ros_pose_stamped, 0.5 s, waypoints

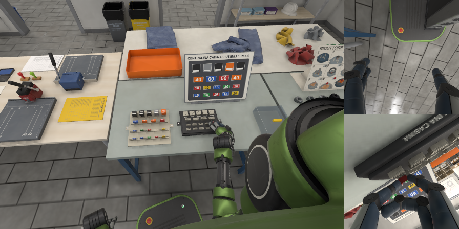R 458 -435 853, 89 -15 -44, 36 83 44, 0, tips 0 -9 146, 12 20 149, -12 -21 97. L 129 254 720, 4 2 -100, -99 11 -4, 126, tips 0 75 145, 12 -74 147, -12 -74 147. Base. Head -21 56. Camera 96 -25 1655, 52 -20 -83, -35 -94 0
right_pose: {position: {x: 0.4577, y: -0.4349, z: 0.8529}, orientation: {x: 0.281, y: 0.800, z: 0.089, w: 0.523}}
right_gripper: {position: 0.0000}
right_thumb: {thumb_x: 0.0000, thumb_y: -0.0088, thumb_z: 0.1461}
right_index: {index_x: 0.0115, index_y: 0.0195, index_z: 0.1489}
right_middle: {middle_x: -0.0115, middle_y: -0.0213, middle_z: 0.0973}
left_pose: {position: {x: 0.1286, y: 0.2536, z: 0.7202}, orientation: {x: -0.666, y: 0.746, z: -0.005, w: 0.022}}
left_gripper: {position: 0.1261}
left_thumb: {thumb_x: 0.0000, thumb_y: 0.0752, thumb_z: 0.1454}
left_index: {index_x: 0.0115, index_y: -0.0741, index_z: 0.1465}
left_middle: {middle_x: -0.0115, middle_y: -0.0741, middle_z: 0.1465}
base: {forward: 0.0000, left: 0.0000, turn_left: 0.000}
head: {pan: -0.360, tilt: 0.981}

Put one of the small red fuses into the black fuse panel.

right_pose: {position: {x: 0.4572, y: -0.4351, z: 0.8493}, orientation: {x: 0.278, y: 0.793, z: 0.089, w: 0.535}}
right_thumb: {thumb_x: 0.0000, thumb_y: 0.0006, thumb_z: 0.1422}
right_index: {index_x: 0.0115, index_y: 0.0024, index_z: 0.1433}
right_middle: {middle_x: -0.0115, middle_y: -0.0213, middle_z: 0.0972}
left_pose: {position: {x: 0.1290, y: 0.2534, z: 0.7203}, orientation: {x: -0.666, y: 0.746, z: -0.004, w: 0.022}}
head: {pan: -0.362, tilt: 0.982}
